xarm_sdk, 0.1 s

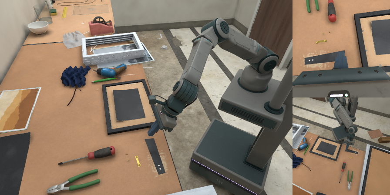R 308 685 55, 36 38 -85, 72 -69 0, 0. Camera 25 1135 703, 43 -62 -66, -82 -57 0
arm.set_servo_cartesian([308.4, 685.1, 54.9, -179.7, -31.6, 46.1])
arm.set_gripper_position(0)

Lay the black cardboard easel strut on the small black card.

arm.set_servo_cartesian([307.1, 686.4, 55.3, -179.8, -31.8, 47.9])
arm.set_gripper_position(3)
